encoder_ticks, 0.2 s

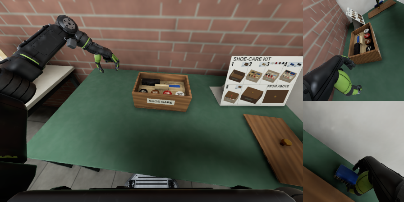R joints 121 113 -123 83 -142 68 -100, 229 -788 41, 6 -11 -99, -7 -99 11, 30, tips 15 16 124, 15 78 126, 6 44 74, -10 40 66, -22 39 59. L joints 94 37 -77 53 113 -83 -53, 603 232 222, 0 0 -100, -33 95 0, 60, tips 15 -9 124, 23 -84 125, 7 -84 125, -10 -40 66, -21 -39 60. Torso joints 362. Base. Head 0 49. Camera 99 -2 528, 66 0 -75, 0 -100 0
3420,3329,646,2997,427,2827,914,30,15,16,124,15,78,126,6,44,74,-10,40,66,-22,39,59,3122,2470,1175,2656,3334,1107,1443,60,15,-9,124,23,-84,125,7,-84,125,-10,-40,66,-21,-39,60,362,0,0,2048,2046,2603

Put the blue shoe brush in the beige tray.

3419,3329,647,2996,428,2826,913,24,15,20,124,15,73,126,6,43,74,-11,40,66,-21,39,60,3122,2470,1175,2656,3334,1107,1443,60,15,-9,124,23,-84,125,7,-84,125,-10,-40,66,-21,-39,60,362,0,0,2048,2046,2603
